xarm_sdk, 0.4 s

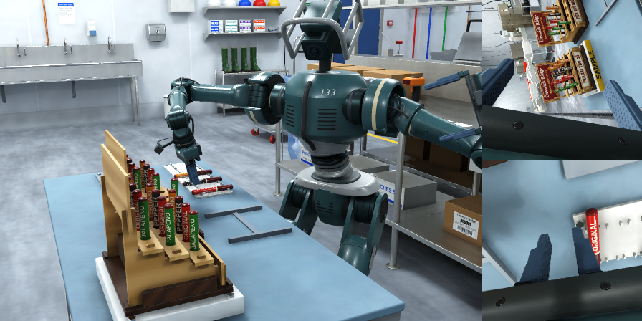R 314 -320 69, -18 11 -98, -50 -86 -1, 27. L 345 445 367, 28 -90 -34, 14 39 -91, 110. Base. Camera 1508 763 567, -77 -58 -26, -59 80 -2
right.set_servo_cartesian([314.1, -319.6, 69.3, -179.6, 12.3, -30.2])
right.set_gripper_position(209)
left.set_servo_cartesian([345.1, 445.0, 366.6, -110.5, 13.7, -168.0])
left.set_gripper_position(850)
base.move(0.0, 0.0, 0.0)

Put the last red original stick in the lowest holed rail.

right.set_servo_cartesian([280.0, -345.9, 51.7, -179.7, 27.9, -30.2])
left.set_servo_cartesian([345.2, 445.2, 366.3, -110.6, 13.7, -168.0])
base.move(0.2, 0.0, 0.0)
